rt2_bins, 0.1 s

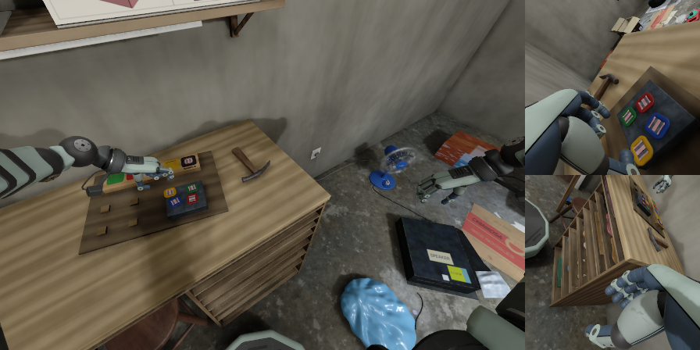R 416 -540 90, -4 -2 -100, 31 95 -3, 42, tips 13 12 104, 18 66 105, 3 66 105, -11 67 102. L 573 231 101, 5 -13 -99, -26 95 -14, 31, tips 13 -10 91, 13 -70 93, 5 -37 63, -8 -34 56. Base. Head -8 48. Camera 133 -12 590, 66 -9 -74, -14 -99 0

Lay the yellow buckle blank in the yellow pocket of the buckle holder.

0 128 128 128 128 128 128 123 128 128 128 128 128 128 128 128 128 128 128 128 131 126 120 133 132 127 163 128 130 128 128 127 126 128 128 128 127 128 129 128 128 128 128 128
